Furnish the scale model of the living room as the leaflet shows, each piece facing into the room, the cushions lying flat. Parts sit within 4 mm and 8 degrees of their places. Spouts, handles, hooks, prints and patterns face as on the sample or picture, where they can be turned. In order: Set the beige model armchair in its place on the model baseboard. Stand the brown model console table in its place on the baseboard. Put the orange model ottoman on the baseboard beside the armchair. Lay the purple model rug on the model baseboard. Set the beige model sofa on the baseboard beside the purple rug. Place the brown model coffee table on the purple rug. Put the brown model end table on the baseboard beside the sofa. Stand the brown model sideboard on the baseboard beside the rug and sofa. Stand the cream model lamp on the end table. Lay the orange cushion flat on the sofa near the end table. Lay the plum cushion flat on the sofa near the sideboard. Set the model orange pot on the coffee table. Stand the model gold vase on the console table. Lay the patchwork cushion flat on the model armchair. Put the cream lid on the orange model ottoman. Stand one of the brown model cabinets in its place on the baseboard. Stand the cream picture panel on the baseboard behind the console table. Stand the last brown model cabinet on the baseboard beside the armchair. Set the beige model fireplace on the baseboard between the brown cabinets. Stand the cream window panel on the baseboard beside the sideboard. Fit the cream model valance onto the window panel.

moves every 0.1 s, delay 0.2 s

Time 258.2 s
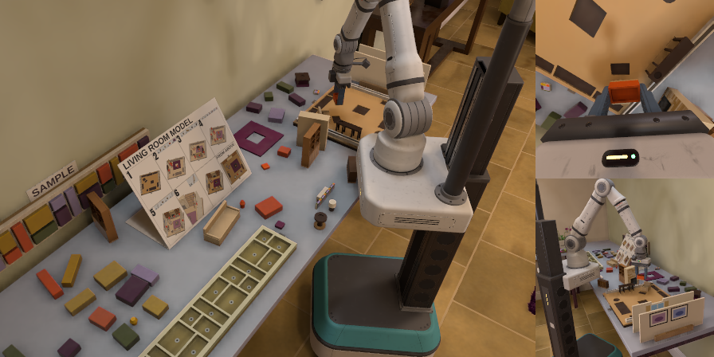C542 R570752638500600499512499401047e585613589

R501532503
R500516500
R500506499500501500500
hold
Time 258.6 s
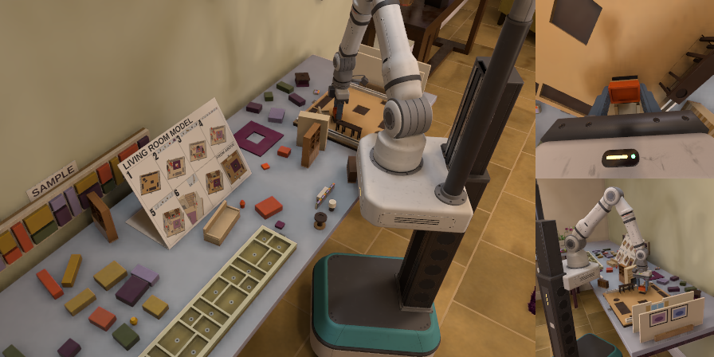C542 R571769640500600500507500400047e582626604

R500500500500500500500
hold
R500501500
R500503500501501499500
R500505500
R500506500
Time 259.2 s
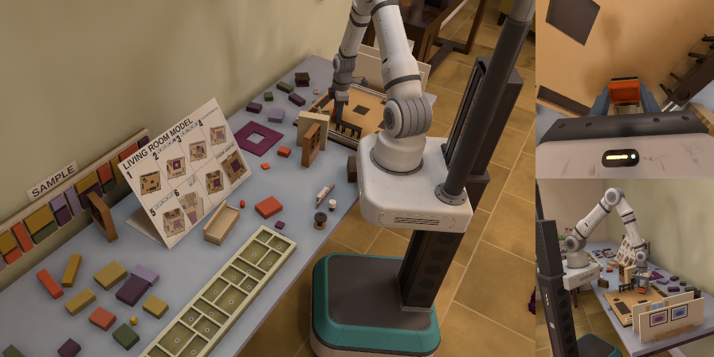C542 R571769640500600500507500400047e582626604

R500506500
R500506500
R500505500
R500503500
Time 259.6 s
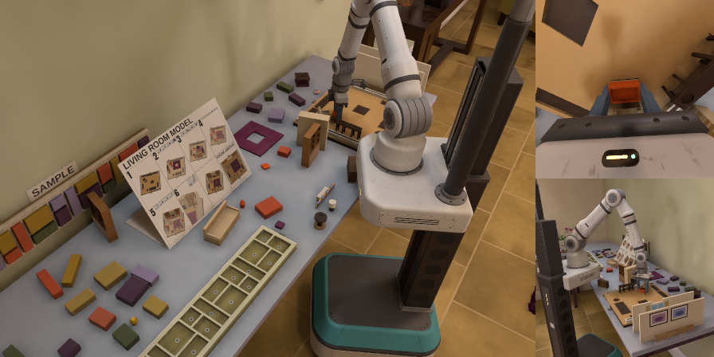C542 R571772640501600501506501400047e581628605

hold
hold
R500501500500500500513
hold
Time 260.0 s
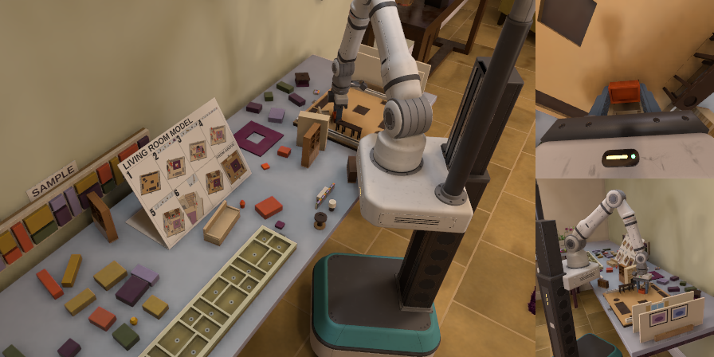C542 R571773640501600500506500400047e581629606

R500500500
hold
hold
hold
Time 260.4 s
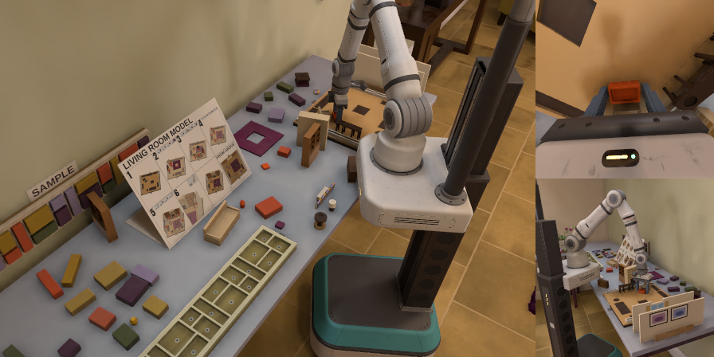C542 R571773640501600500506500400060e581629606

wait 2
R499489500
R497477499500499500515
R486466497500497500500
R473463494500495500500
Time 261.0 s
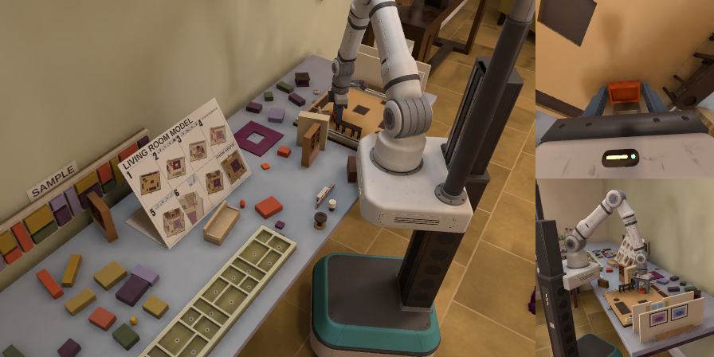C542 R571770640500600501506501400060e581626603

R458469491500491500500
R449480489499487500500
R443490488499484500500
R441497488500483500500
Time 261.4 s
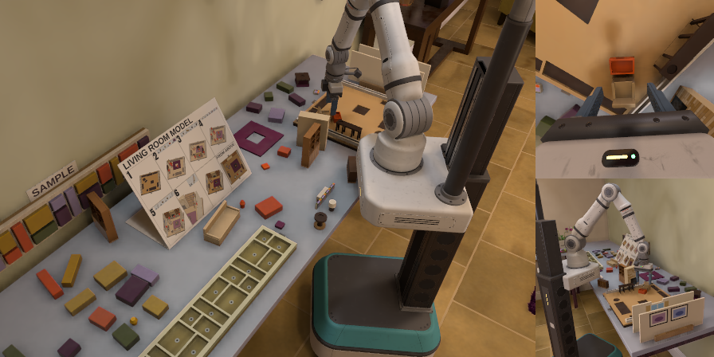C542 R561758638500600501513501401075e578619595

R441501487500482501500
R441504487499481501500
R441505487499481501500
R441505487500481500500
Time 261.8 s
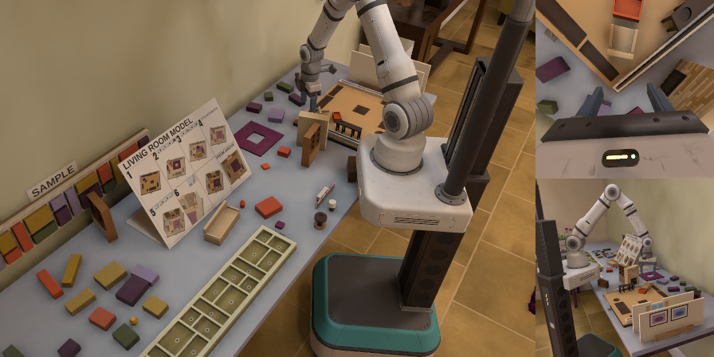C542 R537756633501600501536500407075e565620590

R441505487500481501500
R441505488500481501500
R441506488500482501500
R442507488500483500500
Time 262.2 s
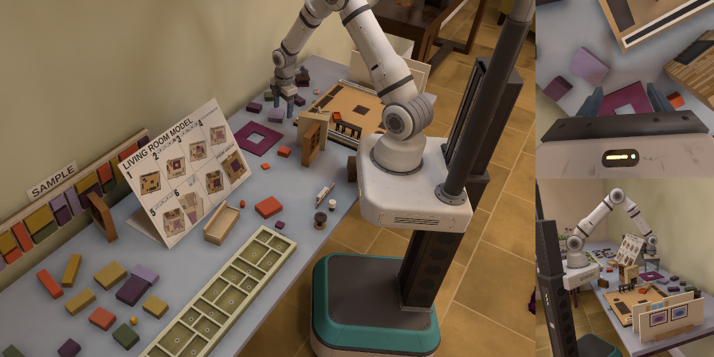C542 R513757627501600500560500420075e551626586

R446510488500486500500
R452511490500488501500
R465513492500492501500
R478512495500495501500
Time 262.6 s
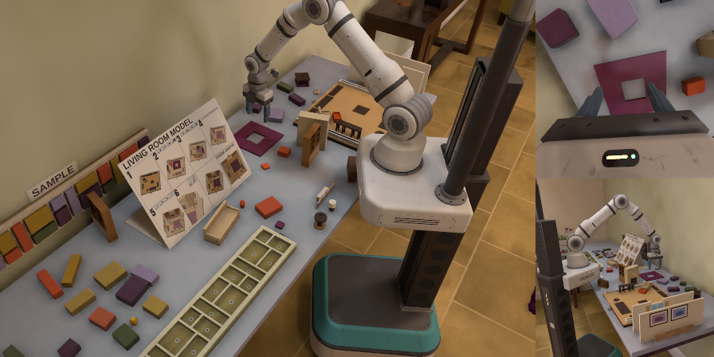C542 R489761622501600500577499437075e539634583

R490508498
R497503500
hold
hold
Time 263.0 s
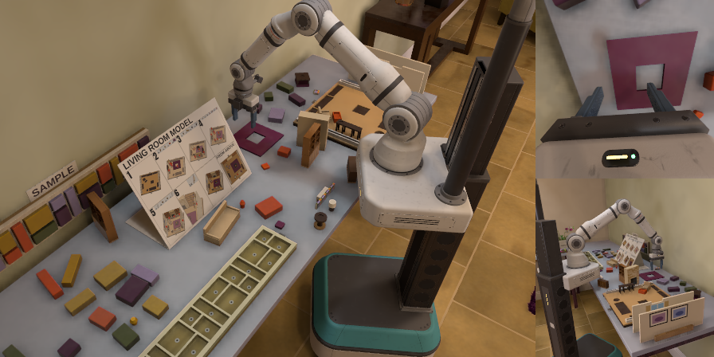C542 R478765620500600500582500443075e532641582

R500503500
R500508500
R500514500
R500518500
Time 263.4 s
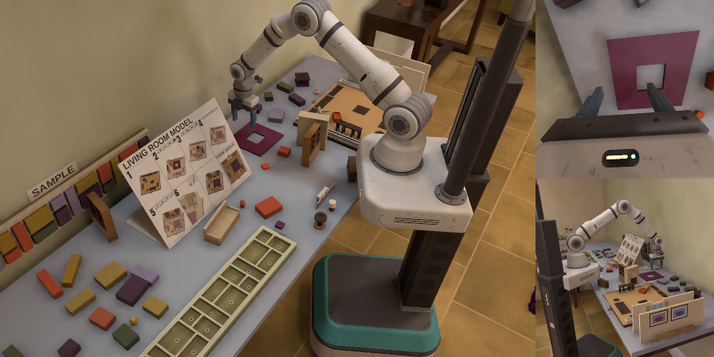C542 R479766620500600500582500443075e532642582

R500519499
R500518499
R500515500
R501512500
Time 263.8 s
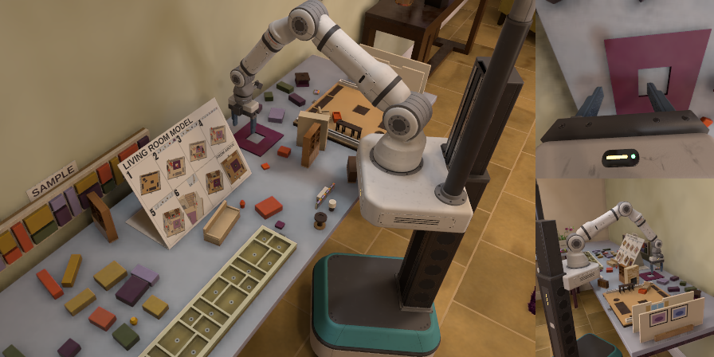C542 R478772620500600500582500443075e530646583

R501506500
hold
hold
R500500500500500500472
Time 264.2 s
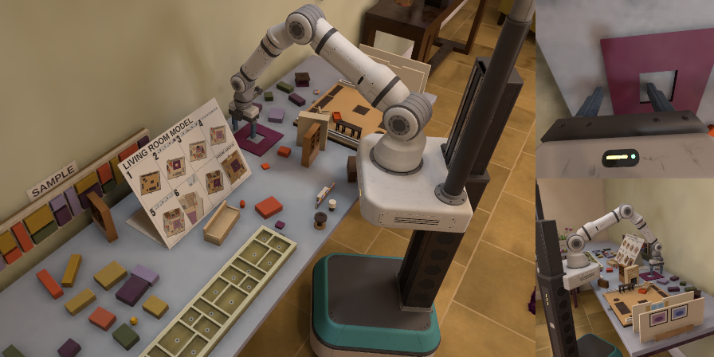C542 R479777620500600500582500443075e529649584

hold
hold
hold
hold
hold
